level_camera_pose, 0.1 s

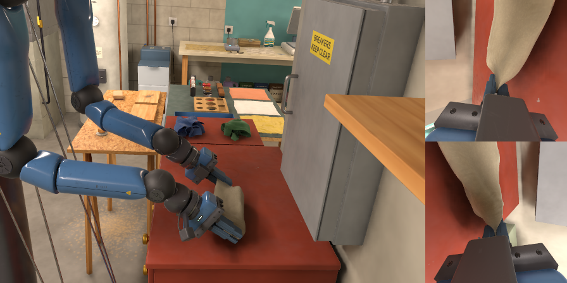R 89 571 758, 81 58 4, 58 -82 3, 7. L 77 570 1003, 81 58 5, -58 82 -2, 7. Base. Camera 1530, 2 40 92, 100 -6 0
R522643439581558504558418503007 L519642501581558505442582498007 B500500500

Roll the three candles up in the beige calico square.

R519644439581558505558418503007 L516644500582557504443582498004
